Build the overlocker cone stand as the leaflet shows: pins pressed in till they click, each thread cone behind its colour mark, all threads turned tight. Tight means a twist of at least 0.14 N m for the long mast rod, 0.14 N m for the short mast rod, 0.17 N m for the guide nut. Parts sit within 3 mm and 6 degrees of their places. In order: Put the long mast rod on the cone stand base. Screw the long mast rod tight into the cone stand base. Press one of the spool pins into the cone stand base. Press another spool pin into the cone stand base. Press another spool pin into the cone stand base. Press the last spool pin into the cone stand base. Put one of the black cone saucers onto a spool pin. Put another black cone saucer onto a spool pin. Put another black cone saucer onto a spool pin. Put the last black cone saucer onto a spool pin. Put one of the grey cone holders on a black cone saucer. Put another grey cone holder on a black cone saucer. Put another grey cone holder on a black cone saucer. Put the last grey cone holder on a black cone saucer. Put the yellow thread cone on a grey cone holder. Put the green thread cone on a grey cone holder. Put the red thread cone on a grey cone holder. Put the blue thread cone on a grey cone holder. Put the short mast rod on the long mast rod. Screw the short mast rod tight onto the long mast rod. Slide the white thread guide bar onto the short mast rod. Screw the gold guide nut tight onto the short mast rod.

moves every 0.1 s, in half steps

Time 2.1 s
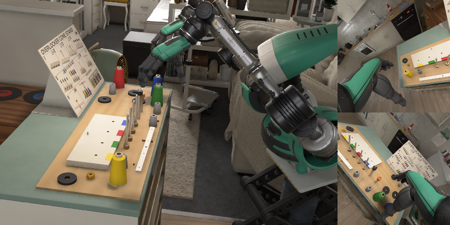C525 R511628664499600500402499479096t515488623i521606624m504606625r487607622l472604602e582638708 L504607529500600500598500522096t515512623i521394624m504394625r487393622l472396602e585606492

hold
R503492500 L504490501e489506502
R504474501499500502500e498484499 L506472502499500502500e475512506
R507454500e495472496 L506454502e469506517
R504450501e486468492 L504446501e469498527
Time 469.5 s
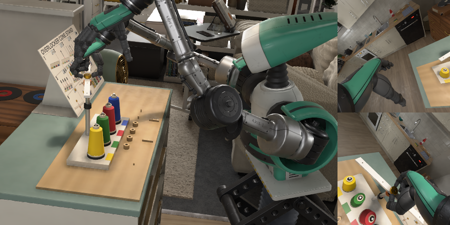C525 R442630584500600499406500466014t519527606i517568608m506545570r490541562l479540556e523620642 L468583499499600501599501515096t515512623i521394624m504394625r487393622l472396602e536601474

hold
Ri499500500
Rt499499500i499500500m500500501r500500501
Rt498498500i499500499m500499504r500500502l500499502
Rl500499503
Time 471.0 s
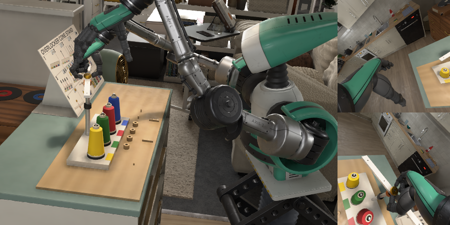C525 R442630584500600499412499452016t517525607i517569607m506544574r490540566l478539559e523621642 L467583499499600501599501515096t515512623i521394624m504394625r487393622l472396602e536601474

R501500498t501505500i501495500
hold
Ri500495500
R500500500500502500500t500498499i500499500
Rt500503498i501495498m500500499r500500499l501500499
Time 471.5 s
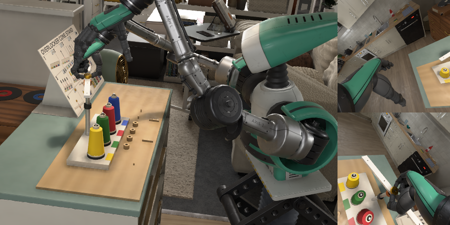C525 R442630584500600499412499453011t517527607i518564608m506544574r490540566l478539559e523621642 L468583499499600501599501515096t515512623i521394624m504394625r487393622l472396602e536601474

R500498500500502500500t501510495i502491495m500500497r500500497l501500497
R500498500500502500500t501513495i502488494
R500498500500504500500m500500497r500500497l501500497
R501498498500506500500t502513495i502487495m500500497r500500497l501500498
R501498498500508500500m500500497l500500498
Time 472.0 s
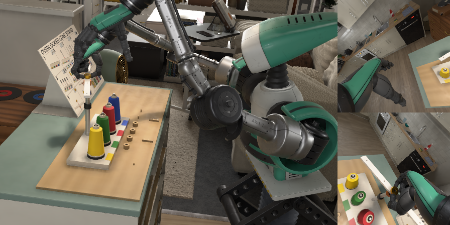C525 R442630584500600499410499456008t517530606i518562607m507544569r491540561l480539555e523621642 L468583499499600501599501515096t515512623i521394624m504394625r487393622l472396602e536601474

R500498500500512500500t502513494i502487494m500500497r500500497l500500498
R500498500500516500500m500500497l500500498
R500498500500516500500t503513494m500500497r500501497l500501498
R500498500500514500500
R500500500500512500500m500501497l500501499
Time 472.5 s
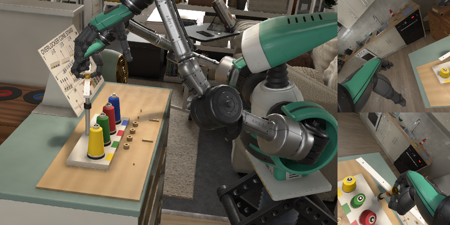C525 R442630584500600499406499467008t515530607i518562608m507544565r491541558l479540552e523620642 L468583499499600501599501515096t515512623i521394624m504394625r487393622l472396602e536601474

Rr499501499l500501499
R500498500500506500500
R499500502500506500500
R500500500500508500500r500501499l500501499
R500500500500498500500
